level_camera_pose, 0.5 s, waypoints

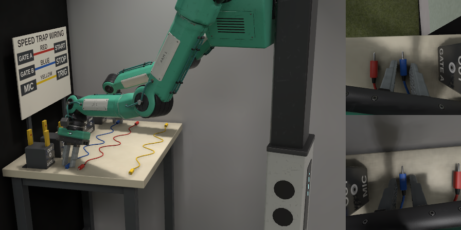R -264 617 2016, 2 92 39, 99 3 -11, 23. L -379 618 1505, -18 93 -33, -91 -3 42, 23. Base. Camera 633, 0 28 96, 100 1 0
R434654754502592539599503489023 L405654626482593467409497542023 B500500500

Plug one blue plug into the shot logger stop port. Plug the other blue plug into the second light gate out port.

R434654754502592539599503489000 L405654626482593467409497542000
